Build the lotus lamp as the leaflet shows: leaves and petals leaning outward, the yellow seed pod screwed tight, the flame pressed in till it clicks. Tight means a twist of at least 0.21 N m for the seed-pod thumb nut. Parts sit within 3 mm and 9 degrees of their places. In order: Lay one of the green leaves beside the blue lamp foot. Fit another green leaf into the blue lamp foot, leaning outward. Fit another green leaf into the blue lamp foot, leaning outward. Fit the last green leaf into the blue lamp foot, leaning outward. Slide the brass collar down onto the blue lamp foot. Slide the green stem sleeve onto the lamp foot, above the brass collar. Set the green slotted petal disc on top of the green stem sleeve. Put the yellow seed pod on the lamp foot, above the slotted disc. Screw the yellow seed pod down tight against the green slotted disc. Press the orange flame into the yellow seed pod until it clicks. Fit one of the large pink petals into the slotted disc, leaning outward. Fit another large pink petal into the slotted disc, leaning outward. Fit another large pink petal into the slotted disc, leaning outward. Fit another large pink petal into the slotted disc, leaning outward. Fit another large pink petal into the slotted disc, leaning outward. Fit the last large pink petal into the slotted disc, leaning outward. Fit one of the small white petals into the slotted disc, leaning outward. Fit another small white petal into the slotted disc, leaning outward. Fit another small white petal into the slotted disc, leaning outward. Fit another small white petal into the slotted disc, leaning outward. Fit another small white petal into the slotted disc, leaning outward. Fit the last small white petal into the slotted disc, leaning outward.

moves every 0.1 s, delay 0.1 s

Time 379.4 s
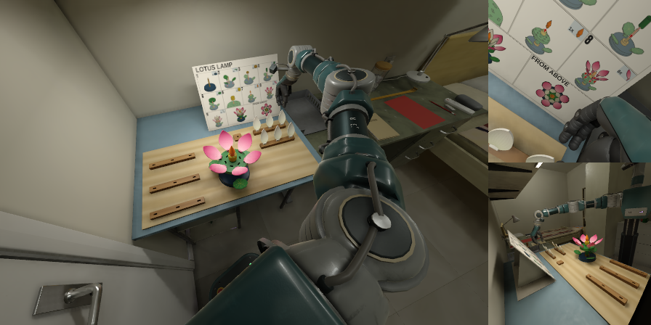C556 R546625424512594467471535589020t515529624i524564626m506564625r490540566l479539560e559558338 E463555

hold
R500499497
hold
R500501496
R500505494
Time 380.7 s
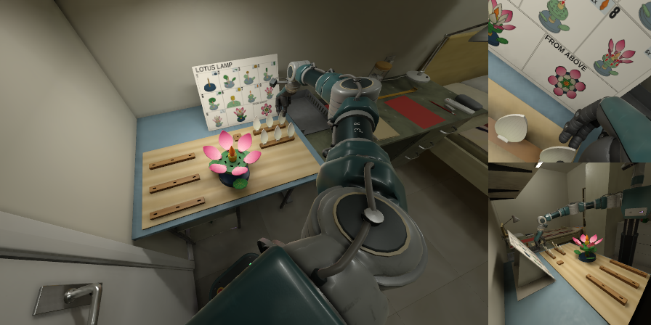C556 R547636419512594467471535589020t515529624i524564626m506564625r490540566l479539560e564562335 E463555

hold
R499499497500500499500
hold
hold
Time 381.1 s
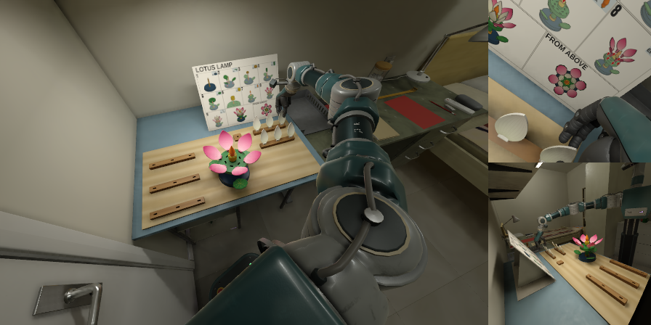C556 R547637419513593467471535589020t515529624i524564626m506564625r490540566l479539560e564562335 E463555

R500498498t500505500i500495500m500495500
Ri500494500
Rt500505500i500494500m500495500
Rt500505500i500494500m500495500
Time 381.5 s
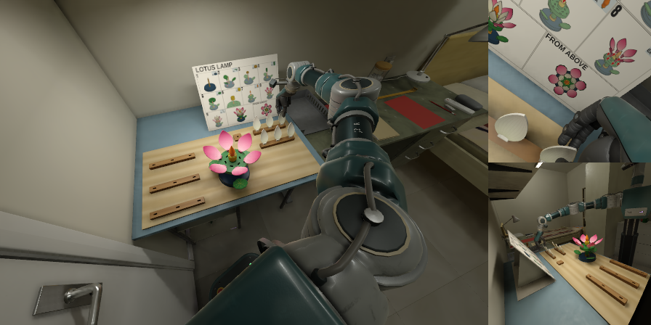C556 R547637419513593467471536589011t515534624i524560626m506560625r490540566l479539560e564562335 E463555

Rt500505500i500494500m500495500
Rt500505500i500494500m500495500
Rt500505500i500495500m500495500
Rm500498500
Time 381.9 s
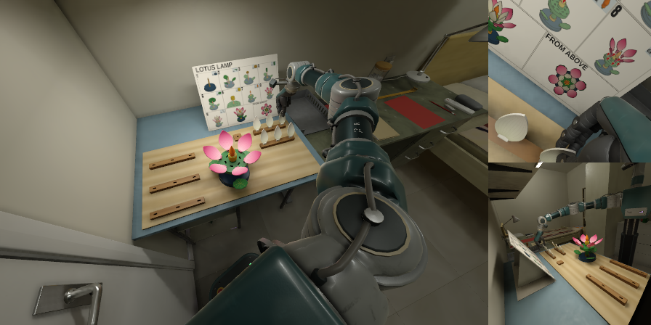C556 R547637419513593467471535589000t515539625i524553626m506554626r490540566l479539560e564562335 E463555

Rt500505498i499496498m500498498r500500499l500500499
Rt501511495i498494497m500496497r500500497l500500498
Rt501515494i498493497m500494497l500500497
Ri498493497r500500497
